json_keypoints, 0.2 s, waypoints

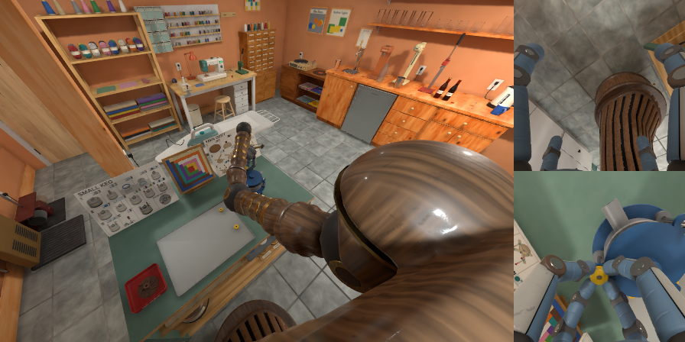R 777 -457 1009, 0 0 -100, -48 88 0, 22, tips 0 -21 178, 21 0 178, 0 20 177, -20 0 178. L 50 563 867, 0 0 -100, 97 23 0, 195, tips 0 110 179, 110 0 179, 0 -110 179, -110 0 179. Base. Head -36 46. Camera 99 -47 1792, 56 -41 -72, -59 -81 0
{"right": {"points": [777.5, -456.9, 1128.8, 787.3, -474.9, 1008.8, 767.2, -438.5, 1008.9], "thumb": [0.0, -21.1, 178.0], "index": [20.5, 0.3, 178.5], "middle": [0.0, 20.1, 177.3], "ring": [-20.3, -0.1, 178.1]}, "left": {"points": [49.4, 562.5, 986.7, 154.6, 587.1, 867.0, -55.2, 538.5, 866.4], "thumb": [0.0, 109.7, 178.8], "index": [109.8, 0.0, 178.8], "middle": [0.0, -109.7, 178.9], "ring": [-109.8, 0.0, 178.8]}, "base": [0.0, 0.0, 0.000], "head": [-0.629, 0.800]}

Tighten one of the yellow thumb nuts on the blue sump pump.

{"right": {"points": [777.8, -456.1, 1129.0, 781.8, -468.6, 1009.0, 773.2, -443.2, 1009.1], "thumb": [0.0, -15.3, 175.7], "index": [11.6, -0.7, 174.1], "middle": [0.0, 13.1, 173.9], "ring": [-11.4, -0.2, 173.7]}, "left": {"points": [49.3, 562.7, 986.6, 154.5, 587.3, 866.9, -55.3, 538.7, 866.3]}, "base": [0.0, 0.1, 0.000]}
